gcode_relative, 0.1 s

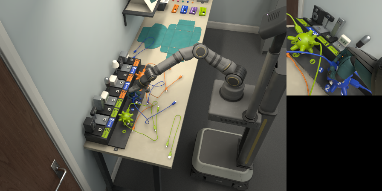R 645 200 97, 0 23 -97, 99 16 3, 6, tips 14 26 90, 15 51 91, 6 38 54. Base. Camera 177 1245 1491, 23 -60 -77, -96 -28 -7

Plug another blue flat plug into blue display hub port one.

G91 G1 X0.9 Y-0.5 Z0.6 A1.9 B1.3 C0.3 S0.0
M100 (thumb) 0.0 1.1 -1.1
M100 (index) 0.9 -1.0 -1.0
